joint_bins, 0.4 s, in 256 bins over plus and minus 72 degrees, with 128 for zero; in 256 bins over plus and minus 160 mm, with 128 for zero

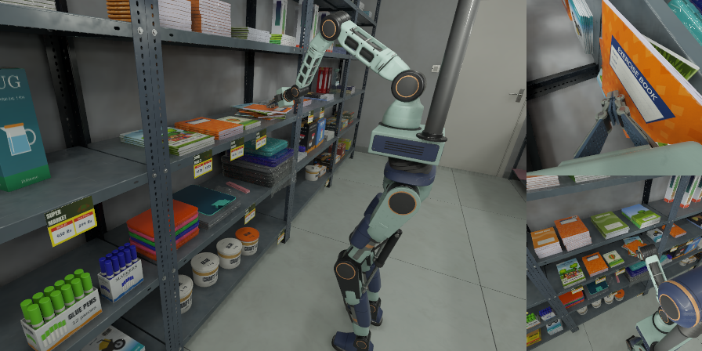R joints 1 53 -23 98 6 -32 107, 744 -278 1011, 81 -43 -41, -35 20 -91, 0. Torso joints 421. Base. Camera -66 1200 1263, 45 -81 -38, -86 -51 5

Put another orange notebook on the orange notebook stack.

126 121 127 131 129 131 126 44 128 128 128 128
